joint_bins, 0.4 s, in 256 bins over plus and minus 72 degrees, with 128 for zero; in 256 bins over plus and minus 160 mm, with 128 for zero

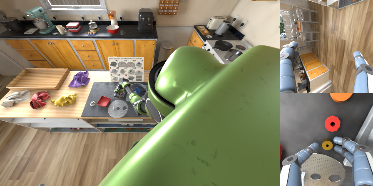R joints 25 21 62 40 -76 95, 580 -381 28, 0 0 -100, -61 -79 0, 35, tips 0 -26 145, 12 25 146, -12 26 146. L joints 30 -18 140 0 -107 0, 408 408 267, 71 41 -57, -49 -28 -82, 126, tips 0 75 145, 12 -74 147, -12 -74 147. Torso joints 768. Base. Head -54 56. Camera 75 -58 922, 33 -45 -83, -81 -59 0

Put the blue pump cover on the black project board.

128 128 128 128 128 128 94 128 127 129 128 128 129 128 128 129 128 128 128 128 128 128 255 128 128 128 128 128 128 128 128 128 128 128 128 128 128 128
